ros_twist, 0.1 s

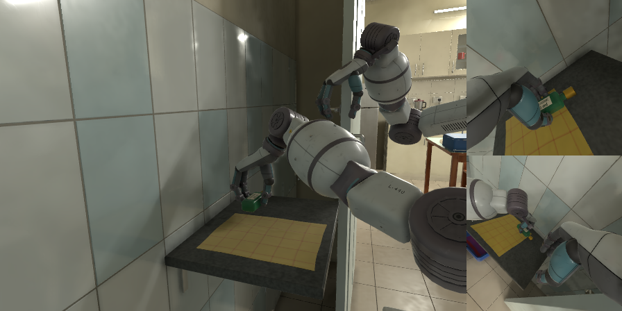R 672 -97 315, 0 0 -100, 94 34 0, 48, tips 21 24 153, 34 92 155, 9 92 154. L 893 104 72, 0 1 -100, -100 3 0, 36, tips 21 -27 153, 34 -84 155, 9 -84 155. Base. Camera 569 885 356, 44 -88 -17, -90 -44 -4

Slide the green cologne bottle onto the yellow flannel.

right_twist: {linear: {x: 0.000, y: 0.000, z: 0.000}, angular: {x: 0.00, y: 0.00, z: 0.00}}
right_gripper: {position: 0.048}
right_thumb: {thumb_x: 0.000, thumb_y: 0.000, thumb_z: 0.000}
right_index: {index_x: 0.000, index_y: 0.000, index_z: 0.000}
right_middle: {middle_x: 0.000, middle_y: 0.000, middle_z: 0.000}
left_twist: {linear: {x: -0.061, y: 0.194, z: -0.019}, angular: {x: -0.01, y: 0.01, z: 0.15}}
left_gripper: {position: 0.022}
left_thumb: {thumb_x: 0.000, thumb_y: 0.000, thumb_z: 0.000}
left_index: {index_x: 0.000, index_y: 0.000, index_z: 0.000}
left_middle: {middle_x: 0.000, middle_y: 0.000, middle_z: 0.000}
cmd_vel: {linear: {x: 0.000, y: 0.000}, angular: {z: 0.00}}
